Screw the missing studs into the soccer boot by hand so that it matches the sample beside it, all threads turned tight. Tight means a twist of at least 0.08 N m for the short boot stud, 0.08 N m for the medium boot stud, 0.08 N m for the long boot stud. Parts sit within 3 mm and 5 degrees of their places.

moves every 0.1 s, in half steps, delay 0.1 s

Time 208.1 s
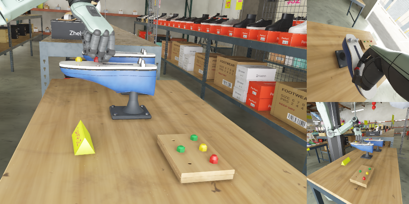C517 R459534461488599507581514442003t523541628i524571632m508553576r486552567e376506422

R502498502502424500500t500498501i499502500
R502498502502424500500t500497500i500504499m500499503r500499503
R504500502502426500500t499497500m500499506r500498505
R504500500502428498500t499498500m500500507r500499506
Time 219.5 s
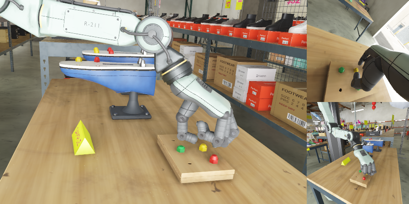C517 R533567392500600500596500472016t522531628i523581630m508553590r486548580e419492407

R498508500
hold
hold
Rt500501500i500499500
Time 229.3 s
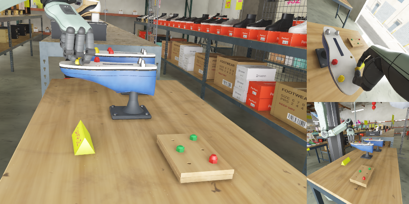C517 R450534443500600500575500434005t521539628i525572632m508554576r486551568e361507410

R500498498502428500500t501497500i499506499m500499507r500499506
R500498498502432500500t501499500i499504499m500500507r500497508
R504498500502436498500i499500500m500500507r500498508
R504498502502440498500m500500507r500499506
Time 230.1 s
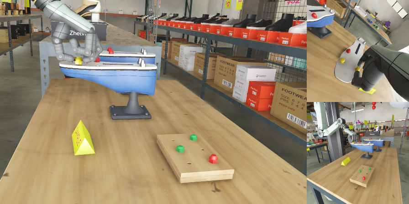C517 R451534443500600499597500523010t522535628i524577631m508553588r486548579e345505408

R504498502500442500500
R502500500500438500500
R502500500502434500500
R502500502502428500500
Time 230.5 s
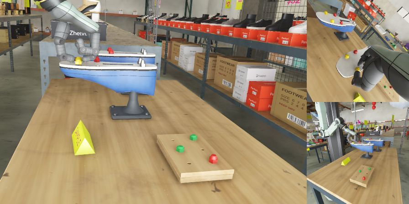C517 R451534443500600500577500564010t523536628i524577631m508552589r486548579e351506413

R502500502500420502500
R500498502500428502500
R500498500500462502500
R500500500
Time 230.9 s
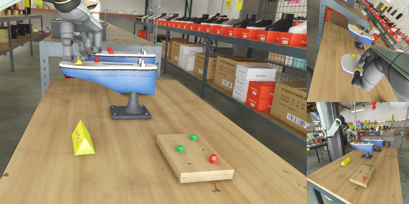C517 R451533444501600501531499595010t523536628i524577631m508552589r486548579e366507414

hold
hold
hold
hold
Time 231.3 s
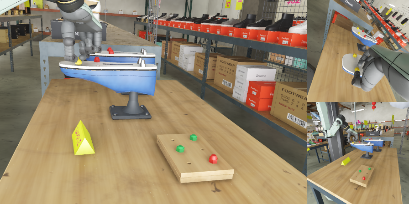C517 R451533444500600500527500596010t523536628i524577631m508552589r486548579e368507414

R500502500
hold
hold
hold
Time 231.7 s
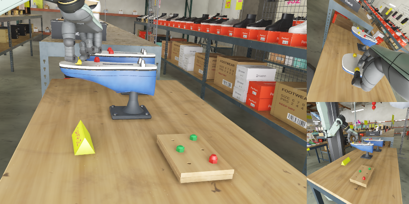C517 R451534444500600500527500596010t523536628i524577631m508552589r486548579e368507414

R500502500i500499500
R500504500498502500500t500504501i501495500
R500504500
R500502500500508498500i501495500
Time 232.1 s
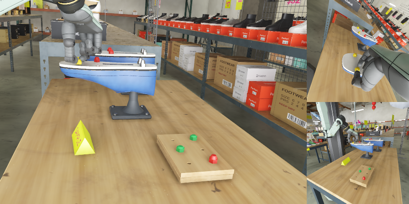C517 R451534443500600500528500596009t523536628i524575631m508552589r486548579e368507414

R500500500500538498500t500502500i500495500
R500500498500570500500t500497500i500495500
R498500498500578500500t500500499i500498499
R498500496500574498500t501505497i501495496m500500497r500500497
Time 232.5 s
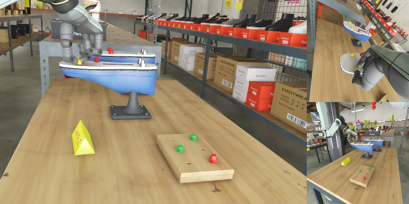C517 R452534443499600500553501584004t522538629i524570631m508553589r486548579e359507414

R498500496500568498500t501509495i502492494m500500496
R498500496500562498500t501508496i502491494r500500496
R498498498500556498500t501509497i502489495m500500496r500500497
R498498498500554498500m500500496r500500497
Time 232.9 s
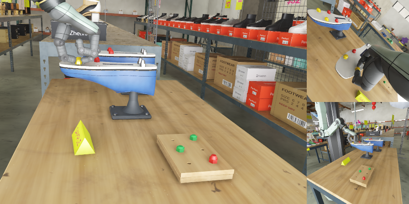C517 R451534443499600500589501546003t523539627i525571631m508553586r486548576e347505411

R496498500500554498500m500500496r500501497
R496500500500554500500m500500496r500501497
R498500500500554500500i502488493m500500496r500501497
R498500500498556500500
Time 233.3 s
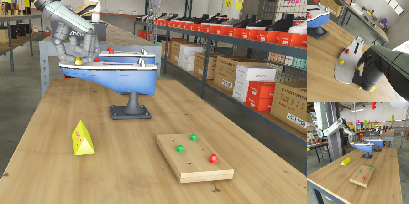C517 R451534443500600500600500506003t523540628i525571632m508553581r486549572e345505406

R496500500498562500500m500501497r500501497
R496500500500566500500
R498500500500574500500
R496500502500574500500t500508496r500501499
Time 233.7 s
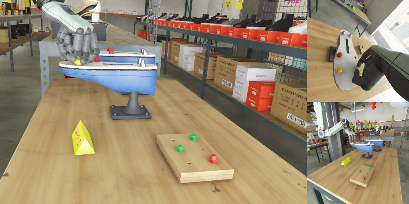C517 R450534442500600500592500460003t523540628i525570632m508554577r486550569e353506406

R498500502500546502500
hold
R500500500498502502500
hold
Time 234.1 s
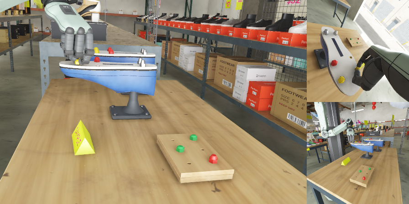C517 R450534442500600500572500431003t523540628i525570631m508554576r486551568e361507411

R500500502500500500500
hold
hold
R500496500500498500500t500506497i501491495
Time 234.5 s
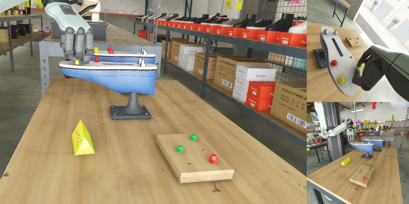C517 R450534442500600500572500430003t523540628i525570631m508554576r486551568e362507411

R500494500500492500500t500502499i500497498
R500496500500464500500t500499500i500501500
R500496500500434500500
R500498500500426500500t500498500i500502500
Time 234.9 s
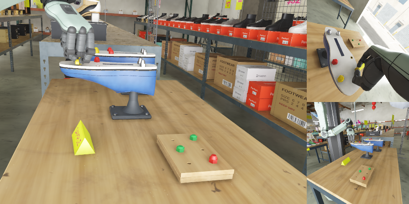C517 R450534443500600500580500440003t523540628i524570631m508554576r486551568e359507409

R502500500502430500500t500498500
R502500500502436498500t500496500i500503500
R502500500500440498500t500498500i500504500
R500500500500442500500t500499500m500499503r500499502
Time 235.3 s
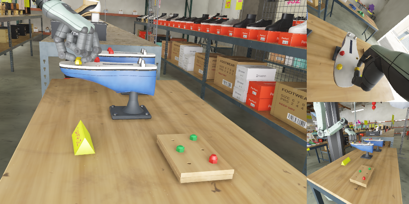C517 R451533443500600500599500489007t523537628i524573631m508554576r486551568e348505405

R500500500502444500500t500501500m500499507r500499506
R502500500502446498500i499500499m500498509r500497508
R504500502500446500500m500500507r500498508
R502500502500442500500t499501501m500500506r500499506
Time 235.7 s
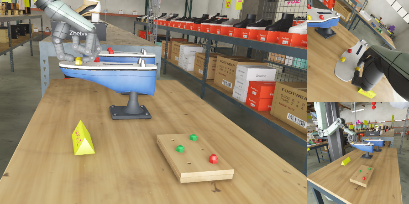C517 R451534443500600500595500533008t523537628i524576631m508552583r486550573e345505409

R502500500502440500500m500500503
R502500500500436500500m500500503
R500500502500428502500r500500501
R500500502500420502500
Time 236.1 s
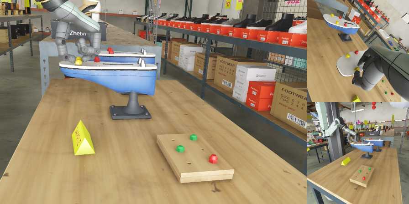C517 R451534443501600500570500572007t522537629i524576630m508552589r486549579e353506413

R502500502500414502500
R502500502500434502500
R500500500500470502500
hold
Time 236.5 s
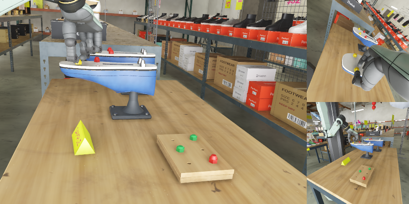C517 R452533444501600500519500598007t522537629i524576630m508552590r486548580e370507414

hold
hold
hold
R500504500t500501499i500498500
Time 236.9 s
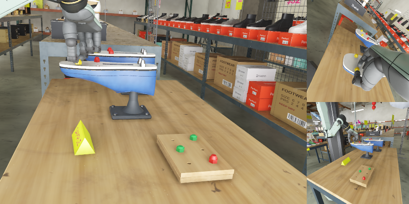C517 R451533444501600500516500599007t522537629i524576630m508552590r486548580e371507414

R500506500498502502500t500504499i500495500
Rt500504500
R500500502500508500500i500495500
R500500500500542500500t500498500i500499500
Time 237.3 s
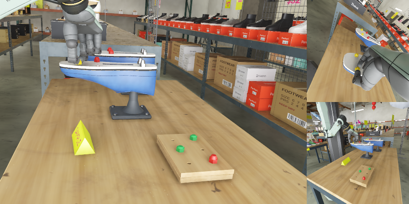C517 R451534444499600499517501599003t522540629i524572631m508552590r486548580e371507414

R498502498500576500500t501502498i501497498m500500499r500500499
R498500498500582498500m500500497r500500497
R498500498500576498500t501504499i501497499m500500496r500500496
R498500498500570498500t501504499i500496499m500500496
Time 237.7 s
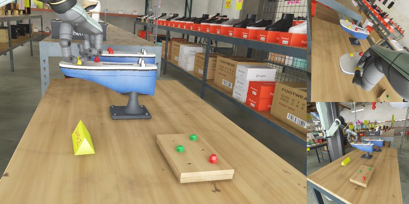C517 R452534443499600500559501581003t522540628i524571630m508552588r486549578e358507414

R498500498498564498500t501505498i500495498m500500497r500501497
R496500498498560498500t501506498i501494498m500500497r500501497
R496502498500558498500i501494497m500500497r500501497
R498502500500556498500t501506498i501493497m500500497r500501497
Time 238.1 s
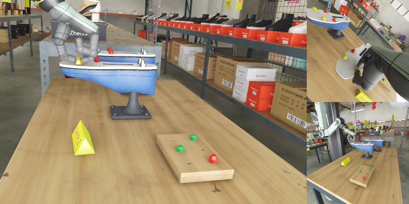C517 R451534443499600499591501542002t522540628i524571631m508552584r486549574e347505410

R498502500500554500500t501507497i501492496m500501497
R498502500500556500500r500501498
R498502500498558500500t501508497i502491496m500501498
R498502500498562500500
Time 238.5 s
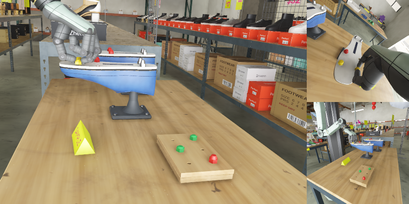C517 R451534443500600500600500500002t523541628i524571631m508553580r486551571e346505406

R498502500498564500500t501509496i502490494m500500498r500500498
R498502502498570500500
R498502502500576502500t501510496i502489494m500500498r500501498
R498500502500560502500
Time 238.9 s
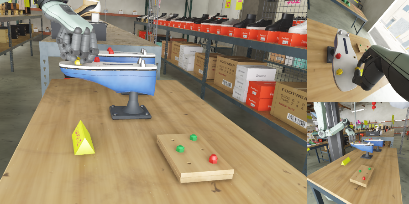C517 R450534442500600500588500452002t523541628i524571631m508553578r486551569e355506407

hold
R500502500498506500500
hold
R500502500500500502500
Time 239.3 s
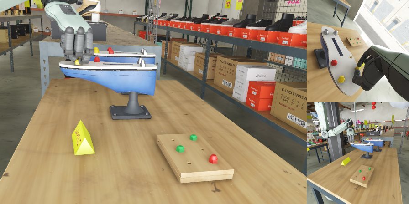C517 R450534443501600500572499431002t523541628i525571631m508553577r486552568e361507411

hold
Rt500509496m500501499r500500499
R500500502t500504498i501495497m500500499
R500496502500498500500t500499500i500500501m500499500r500500501
R502496500500476500500i500501500m500499501r500500501
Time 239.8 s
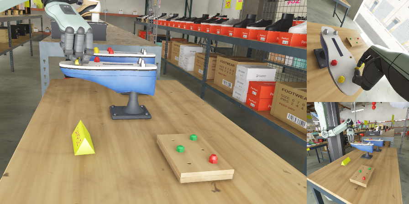C517 R450534443500600500572500430002t523541628i525571631m508554576r486552567e362507411

R502498500500444500500
R500500498500428500500t500499500i500502499
R500498498500428500500t500498500i500502500
R502498500502434500500t500497500i499504500
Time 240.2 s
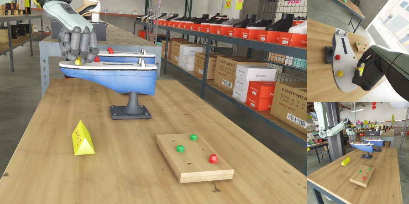C517 R450534443499600499591500460004t523540628i525572631m508553577r486552568e354506406

R504500500502438500500t500498500
R502500500502442498500m500499506r500498505
R500500500502444498500m500499508r500499506
R500500500502446498500t499500500i500500499m500499508r500499506
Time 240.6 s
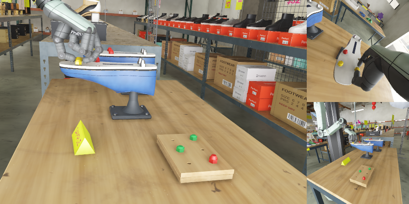C517 R451534443499600499600501507008t523537628i524576631m508553578r486551569e346505406

R502500500502446500500m500501506r500499506
R504500502500444500500m500501504r500498505
R504500502500442500500m500501503
R502500500500438502500r500499502
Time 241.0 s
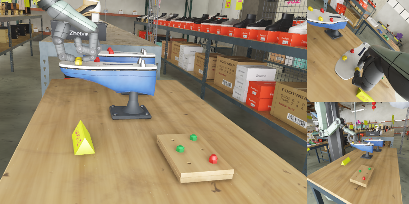C517 R451534443500600499588500548008t522537628i524576630m508552588r486549578e347506411

R500498500500432502500
R500500502500426500500
R502502504500418502500
R502500502500428502500
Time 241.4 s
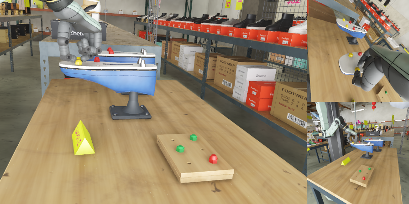C517 R451533443501600499552500585008t522537628i524576630m508553589r486548580e359507414

R502498500500464502500
R500500500500490502500
hold
hold
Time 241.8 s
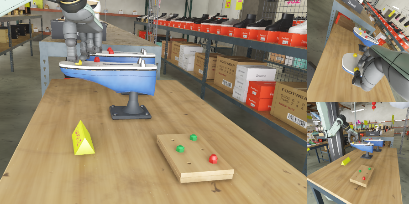C517 R452534444500600500521500598008t522537628i524576630m508553589r486548580e370507414

R500500500
Ri500499500
R500502500500502500500t500504500i500495500
R498506500
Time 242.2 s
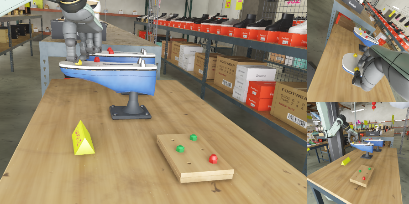C517 R452534444500600499521501598008t522537628i524576630m508553589r486548580e370507414

R498504500500504500500i501495500
R500502500500508500500t500497500i500495500
R500502500500536500500i500499500
R498502498500570500500t501502499i501497498m500500499r500500499
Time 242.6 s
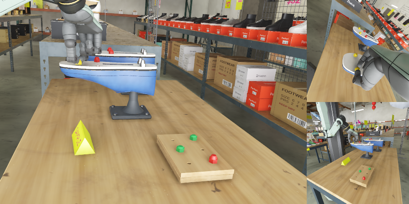C517 R451534444500600500525500597003t522540628i524571631m508553589r486548580e369507414

R496500496500580500500i501497498m500500497r500500497
R496500496500576500500t501505499i501496498m500500496r500500496
R498500496500570498500t501505498i501494497m500500496r500500496
R498500498500564498500i501493497m500500496r500500497
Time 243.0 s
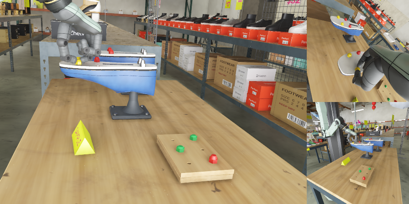C517 R451534443499600500572501569003t522539628i524571631m508553586r486548577e354506413

R496500498500560498500t501505498m500500496r500501497
R496500498498556498500t500506498i501492496m500500496r500501497
R496502498498554498500t500507498i501491496m500500497r500501497
R498502498500554500500i502490495m500500498
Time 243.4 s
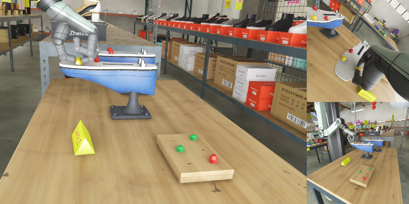C517 R451534443499600500595501530003t523540628i524571631m508553581r486549573e345505409

R496502498500556500500m500500498r500501498
R496502500498558500500t500508497i502489494m500501498r500501498
R496502500498560500500m500501498r500501498
R496502500500562500500
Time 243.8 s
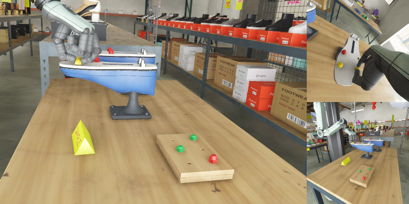C517 R451534443500600500599500487003t523540628i524571631m508553578r486550570e348505405

R496502500500570500500m500500498r500501498
R496502500498578502500
R498502500498558502500
hold
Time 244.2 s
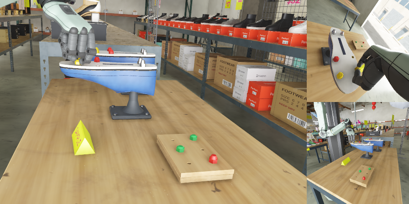C517 R450534443500600500578500438003t523541628i524571631m508554576r486551568e359507409

R498502500500504500500
hold
hold
R500498500500498502500
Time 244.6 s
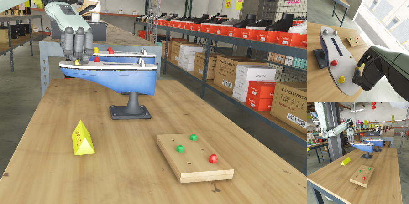C517 R450534443500600500571500430003t523541628i524571631m508554576r486551567e362507411

R500496500500490502500t500503499i501495498
R500496500500462500500t500499500i500500499
R502498500500434500500i500501500
R502498500502428498500
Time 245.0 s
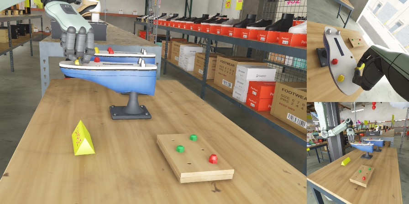C517 R450534443499600500580501440003t523541628i524571631m508554576r486551567e359507409

R502498500502432498500t500498500i500502500
R502500500500436498500t500497500i500503500
R502500500502440498500i499503500
R502500500502442500500t500499500i499503500m500500501r500499501
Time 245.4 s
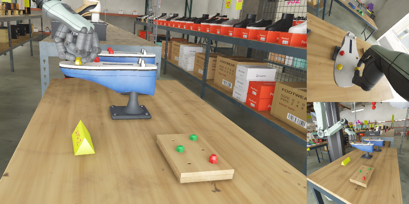C517 R451534442499600499599501488006t523538628i524573631m508554576r486551567e349505405

R502498500502444500500m500499506r500498506
R502498500502446498500i500501499m500500507r500497508
R502500500500446498500i500500499m500500507r500498508
R502500502500442500500m500500507r500499506
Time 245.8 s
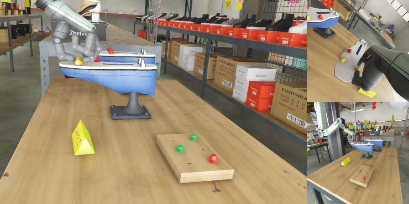C517 R451534443499600500595501531008t523537628i523576631m508553581r486549573e345505409

R502500502502440500500m500499506r500500504
R502500500502434500500t499500501
R502500502500428502500
R502500502500422502500
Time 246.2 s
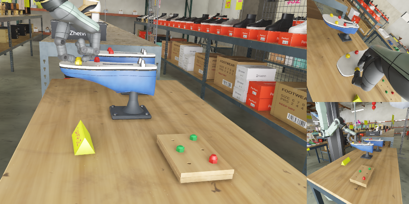C517 R451534443500600500570500571008t523537628i523576630m508552588r486548579e353506413

R500500502500416502500m499500501
R500500502500438502500
R500500500500474502500m500500501
hold
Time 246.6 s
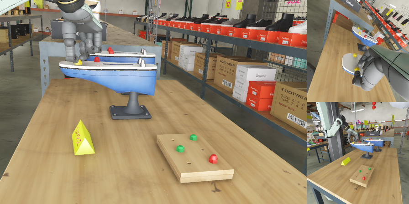C517 R452534444500600500522500597008t522537629i523576630m508552589r486548579e369507414

hold
hold
R502500500
hold
